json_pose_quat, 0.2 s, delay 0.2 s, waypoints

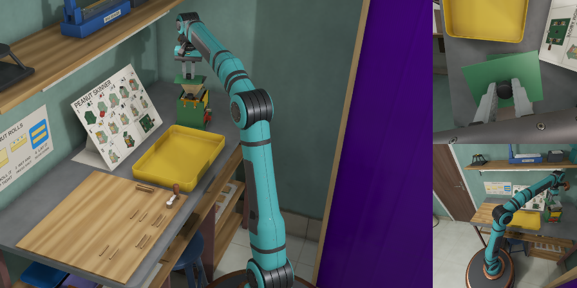R 723 348 265, 0 0 -100, 1 100 0, 22. Base. Camera -1182 163 1146, 84 3 -54, 5 -100 2
{"arm": {"position": [0.723, 0.348, 0.265], "rotation": [0.001, -0.005, -1.000, -0.001], "gripper": 0.022}, "base": [0.000, 0.000, 0.000]}

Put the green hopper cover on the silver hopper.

{"arm": {"position": [0.799, 0.332, 0.265], "rotation": [0.001, -0.075, -0.997, 0.000], "gripper": 0.001}, "base": [0.001, 0.000, 0.000]}
